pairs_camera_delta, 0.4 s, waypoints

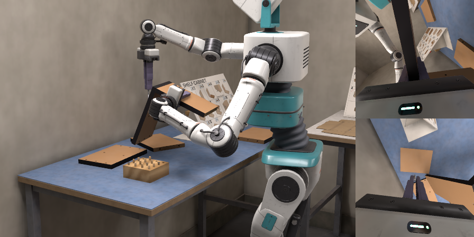R -127 -139 2298, 0 98 21, 48 18 -86, 8. L 31 -86 2089, 39 -19 90, -36 87 34, 18. Base. Camera 605, 0 -98 -21

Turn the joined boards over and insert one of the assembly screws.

R: position x=+0 y=+0 z=+0 rotation rx=+0.1 ry=+0.0 rz=+0.1 grip=-8 | L: position x=+38 y=+56 z=+5 rotation rx=+16.0 ry=-9.1 rz=+39.4 grip=-18 | base forward=+0 left=+0 turn_left=+0.0
